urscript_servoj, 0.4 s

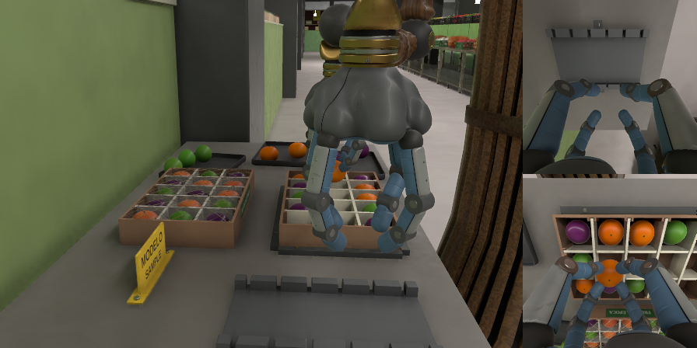R joints -10 1 -27 100 0 -101 13, 454 33 923, 0 0 -100, 92 40 0, 36, tips 0 -28 178, 28 0 179, 0 27 178, -28 -1 178. L joints 66 72 -116 81 74 -63 47, 639 503 980, 0 0 -100, -92 -40 0, 55, tips 0 37 179, 37 0 179, 0 -37 178, -37 0 179. Torso joints 638. Camera 891 965 1195, -27 -92 -28, -96 28 0
servoj([-0.1723, 0.0123, -0.4667, 1.7520, 0.0020, -1.7615, 0.2298]) # right
rq_move(208) # right
set_thumb([0.000, -0.028, 0.178]) # right
set_index([0.028, 0.000, 0.179]) # right
set_middle([0.000, 0.027, 0.178]) # right
set_ring([-0.028, -0.001, 0.178]) # right
servoj([1.1449, 1.2631, -2.0182, 1.4209, 1.2967, -1.1030, 0.8231]) # left
rq_move(183) # left
set_thumb([0.000, 0.037, 0.179]) # left
set_index([0.037, 0.000, 0.179]) # left
set_middle([0.000, -0.037, 0.178]) # left
set_ring([-0.037, 0.000, 0.179]) # left
set_torso([0.638])

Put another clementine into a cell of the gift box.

servoj([-0.1717, 0.0115, -0.4648, 1.7269, 0.0030, -1.7338, 0.2270]) # right
rq_move(228) # right
set_thumb([0.000, -0.021, 0.175]) # right
set_index([0.017, 0.000, 0.174]) # right
set_middle([0.000, 0.017, 0.173]) # right
set_ring([-0.019, -0.001, 0.174]) # right
servoj([1.1444, 1.2626, -2.0179, 1.4195, 1.2974, -1.1029, 0.8220]) # left
set_thumb([0.000, 0.038, 0.179]) # left
